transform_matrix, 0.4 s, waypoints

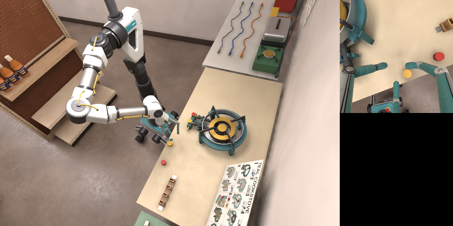R 452 -278 125, 32 2 -95, -67 -71 -24, 50, tips 0 -31 200, 27 16 200, -27 16 200. Base. Camera 887 -695 1222, -41 41 -82, 83 54 -14
matrix: 0.674 -0.666 0.321 0.452 -0.707 -0.707 0.017 -0.278 0.216 -0.238 -0.947 0.125; gripper: 0.050; thumb: 0.000 -0.031 0.200; index: 0.027 0.016 0.200; middle: -0.027 0.016 0.200
base: 0.000 0.000 0.000

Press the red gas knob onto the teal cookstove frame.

matrix: 0.664 -0.667 0.337 0.456 -0.704 -0.710 -0.019 -0.422 0.252 -0.225 -0.941 0.078; thumb: 0.000 -0.032 0.200; middle: -0.028 0.015 0.200
